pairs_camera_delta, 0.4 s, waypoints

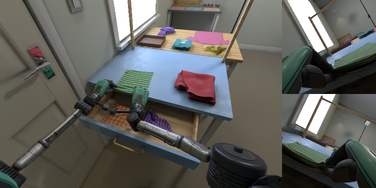R -20 -4 694, -1 -7 100, 20 -98 -6, 0, tips 15 41 125, 20 51 126, 3 49 126, -13 47 122, -28 49 110. L -156 -38 737, 39 0 92, -14 99 6, 0, tips 16 -40 125, 21 -53 126, 4 -49 126, -12 -47 122, -28 -49 109. Base. Head 14 36. Camera 1277, -4 -72 -69

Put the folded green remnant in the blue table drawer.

R: position x=-3 y=-6 z=-14 rotation rx=-0.2 ry=-0.2 rz=-0.1 thumb thumb_x=+2 thumb_y=+23 thumb_z=-10 index index_x=-1 index_y=-14 index_z=-6 middle middle_x=+2 middle_y=-7 middle_z=-3 ring ring_x=+0 ring_y=+0 ring_z=+0 little little_x=+0 little_y=+1 little_z=+0 | L: position x=-3 y=-4 z=-15 rotation rx=-0.5 ry=+0.0 rz=+0.2 thumb thumb_x=+2 thumb_y=-24 thumb_z=-10 index index_x=-1 index_y=+15 index_z=-6 middle middle_x=+1 middle_y=+6 middle_z=-3 ring ring_x=+0 ring_y=+0 ring_z=+0 little little_x=+0 little_y=+0 little_z=+0 | base forward=-1 left=+0 turn_left=+0.0
